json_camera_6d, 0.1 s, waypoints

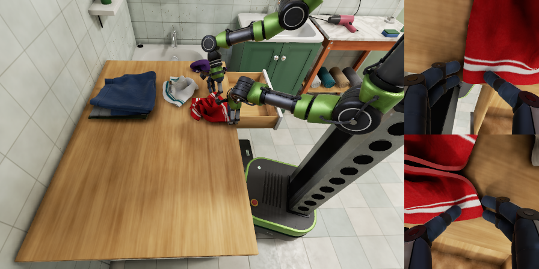R 65 -220 1071, -4 63 78, -46 -70 54, 29, tips 0 -23 145, 12 22 146, -12 23 147. L 134 -79 964, -3 62 79, -15 -78 61, 33, tips 0 26 145, 12 -24 146, -12 -24 146. Base. Camera 1564, 3 -62 -78
{"right": {"position": [0.065, -0.220, 1.071], "rotation": [-0.887, 0.340, -0.314, -0.461, -0.701, 0.544], "gripper": 0.029, "thumb": [0.000, -0.023, 0.145], "index": [0.012, 0.022, 0.146], "middle": [-0.012, 0.023, 0.147]}, "left": {"position": [0.134, -0.079, 0.964], "rotation": [-0.989, 0.094, -0.118, -0.147, -0.780, 0.608], "gripper": 0.033, "thumb": [0.000, 0.026, 0.145], "index": [0.012, -0.024, 0.146], "middle": [-0.012, -0.024, 0.146]}, "base": [0.000, 0.000, 0.000]}

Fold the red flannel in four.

{"right": {"position": [0.065, -0.219, 1.073], "rotation": [-0.888, 0.337, -0.313, -0.458, -0.703, 0.544], "gripper": 0.029, "thumb": [0.000, -0.023, 0.145], "index": [0.012, 0.022, 0.146], "middle": [-0.012, 0.022, 0.147]}, "left": {"position": [0.134, -0.077, 0.966], "rotation": [-0.987, 0.100, -0.122, -0.154, -0.781, 0.605], "gripper": 0.033, "thumb": [0.000, 0.026, 0.145], "index": [0.012, -0.024, 0.146], "middle": [-0.012, -0.024, 0.146]}, "base": [0.000, 0.000, 0.000]}
